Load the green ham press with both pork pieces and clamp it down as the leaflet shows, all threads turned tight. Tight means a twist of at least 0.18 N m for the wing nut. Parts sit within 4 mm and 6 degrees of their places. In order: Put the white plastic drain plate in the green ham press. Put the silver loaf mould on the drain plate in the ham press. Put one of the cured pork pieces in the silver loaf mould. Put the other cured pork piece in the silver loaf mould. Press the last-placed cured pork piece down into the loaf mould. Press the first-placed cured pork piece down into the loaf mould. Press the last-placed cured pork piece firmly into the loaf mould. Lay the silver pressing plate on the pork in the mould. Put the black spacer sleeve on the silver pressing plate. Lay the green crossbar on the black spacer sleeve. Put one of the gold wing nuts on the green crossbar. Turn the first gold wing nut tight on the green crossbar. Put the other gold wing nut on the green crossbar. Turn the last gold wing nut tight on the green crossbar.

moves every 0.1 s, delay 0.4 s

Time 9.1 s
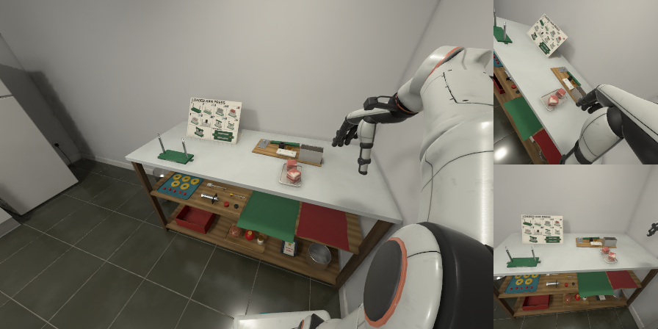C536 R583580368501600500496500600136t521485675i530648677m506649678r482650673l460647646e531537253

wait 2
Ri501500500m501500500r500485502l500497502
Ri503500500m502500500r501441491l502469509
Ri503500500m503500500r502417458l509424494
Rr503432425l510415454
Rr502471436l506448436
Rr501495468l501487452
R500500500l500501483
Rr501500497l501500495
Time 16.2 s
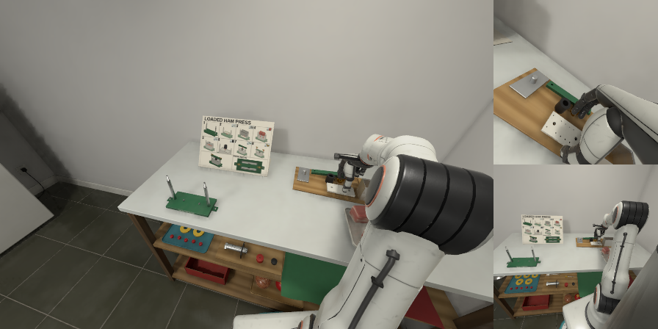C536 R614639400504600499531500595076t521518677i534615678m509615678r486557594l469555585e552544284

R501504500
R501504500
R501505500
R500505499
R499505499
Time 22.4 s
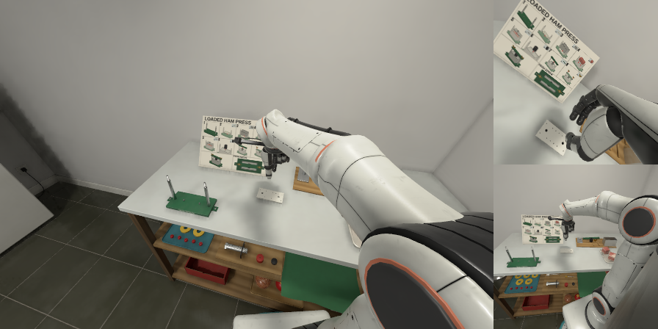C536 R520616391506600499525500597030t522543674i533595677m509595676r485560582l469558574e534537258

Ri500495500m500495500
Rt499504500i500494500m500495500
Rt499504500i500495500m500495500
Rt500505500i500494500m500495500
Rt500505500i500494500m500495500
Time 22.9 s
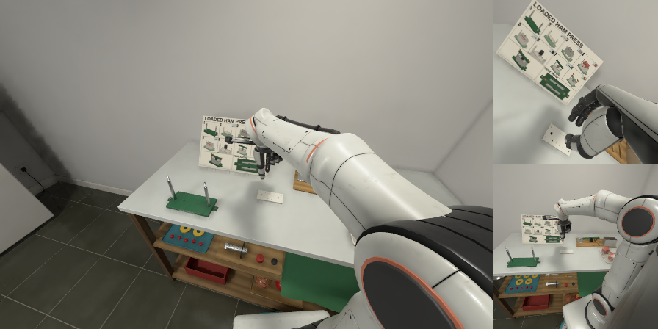C536 R516615391506600499525500597025t522543677i534590678m509590678r486557594l469555585e534537258

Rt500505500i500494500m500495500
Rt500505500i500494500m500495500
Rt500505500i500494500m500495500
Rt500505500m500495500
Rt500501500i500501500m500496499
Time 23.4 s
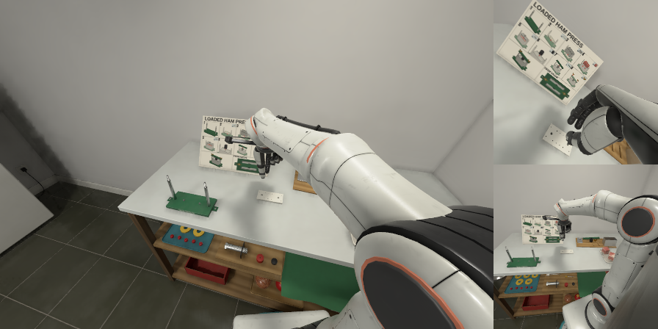C536 R516615391506600499525500597011t521549677i534581678m509582678r486557594l469555585e534537258

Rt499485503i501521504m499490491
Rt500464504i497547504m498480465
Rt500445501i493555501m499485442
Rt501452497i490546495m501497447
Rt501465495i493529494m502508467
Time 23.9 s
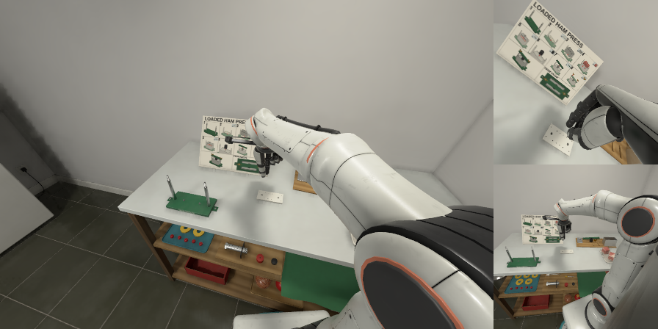C536 R516615391506600499525500597000t522556677i534574678m509574678r486557594l469555585e534537258

Rt500482495i494514495m501506487
hold
Rt500497499
R501501500t500509502i499490502
R503506500t500515502i500484502
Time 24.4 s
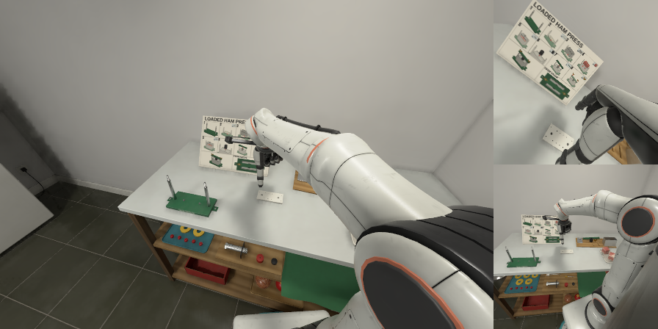C536 R516615391506600499525500597085t522493678i525641679m508559610r486557594l469555585e534537258

R505513501t500516501i500483501
R508522502500500499500t500511500i500488500
R510532503t499511500i499488500
R513541504500500499500t500513500i500487500
R514544505t500511500i500488499
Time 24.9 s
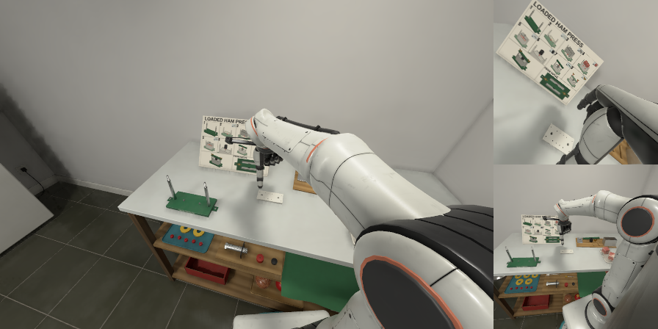C536 R516616391506600499525500597084t522494677i522638678m509562606r486557594l469555585e534537259

R514540504t500510500i500488491
R511533503t500508496i500494495
R508522502t500508492i500498496
R505513501t500503500i500496498m500500499r500500499l501501499
R502505500t500498503i500499497m500499500r500499500l501500500
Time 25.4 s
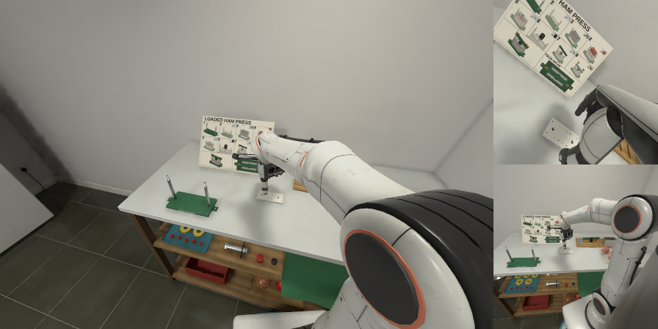C536 R522635393507600498525500597053t522514677i522615678m509562606r486557594l469555585e533537264

Rm500499500r500499500
Rm500500501r500500501
Rt500503495
R501499499t500505497i500498500m500501500r500501500
Rt500499501i500500501
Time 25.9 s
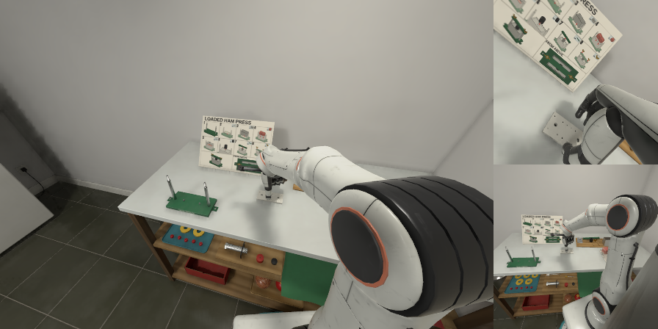C536 R525646394507600498525500597040t521522675i522606670m509562605r486557593l470556584e532538269

Rt500500496i500501500
Rt499500495i500501500
hold
Rt499501498
hold
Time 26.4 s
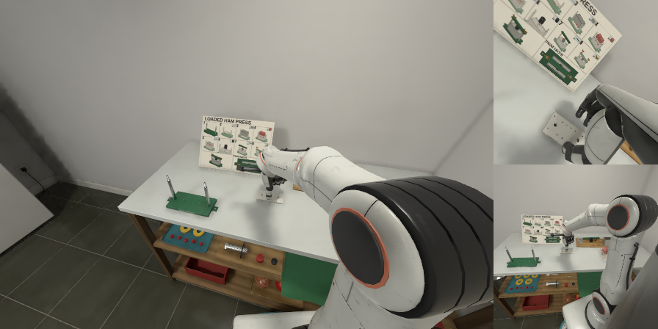C536 R525646394507600498525500597039t522524674i521607669m509562606r486557594l470555585e532538269

R501500500
hold
hold
hold
hold
R501502498500499500500
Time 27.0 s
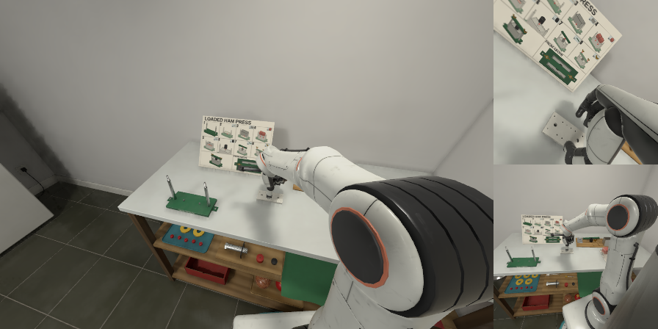C536 R526646394507600498525500597038t521525668i521608669m509562605r486557594l470555585e532538269

R500504497500498499500
R500505498
R500505499
R501505499
R501505499
R500505499
R500505500
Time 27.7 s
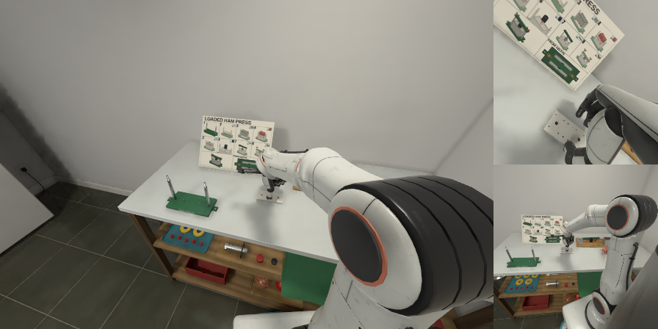C536 R526648394508600498523500597038t521525668i521608669m509562605r486557594l470555585e532538269

R500505500
R501505499
R501505499
R501505499
R500505499
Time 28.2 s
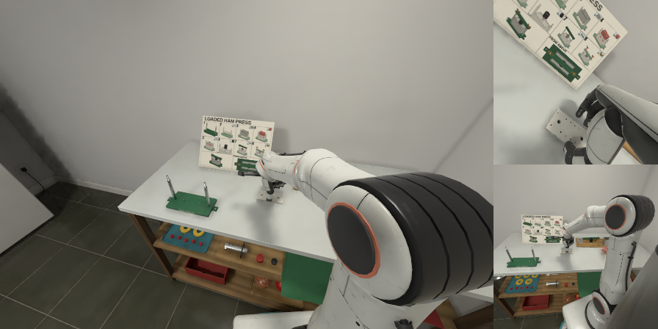C536 R526651394508600498523500597038t521525668i521608669m509562605r486557594l470555585e532538271

R500505499
R500505499
R501505499
R501505500
R501499500t501499500
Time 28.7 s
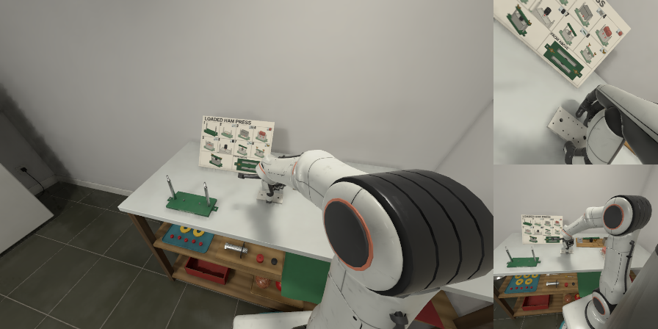C536 R526654394508600498523500597038t521525668i521608669m509562605r486557594l470555585e532539272

hold
hold
hold
hold
hold
